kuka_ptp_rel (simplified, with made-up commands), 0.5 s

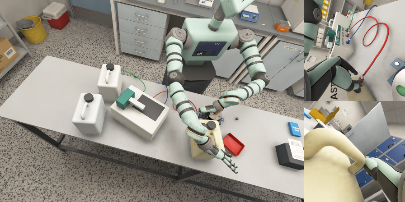R joints 84 31 -42 28 114 -57 -32, 761 -156 142, 29 23 -93, 67 64 37, 26, tips 47 87 62, 22 121 81, 4 129 86. L joints 83 22 -63 78 99 -62 -25, 521 -125 72, 36 -9 -93, 23 97 0, 10, tips 13 -23 105, 13 -55 106, 5 -36 62. Torso joints 251. Base. Camera 848 -543 853, -51 16 -85, 13 99 11

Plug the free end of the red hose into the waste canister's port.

R: PTP_REL {A1 0.10, A2 -0.30, A3 0.07, A4 -0.47, A5 0.01, A6 0.08, A7 -0.32}
R: GRIP(25.7)
L: PTP_REL {A1 -1.47, A2 -0.46, A3 -0.47, A4 -0.29, A5 -1.54, A6 1.19, A7 -0.86}
L: GRIP(10.1)
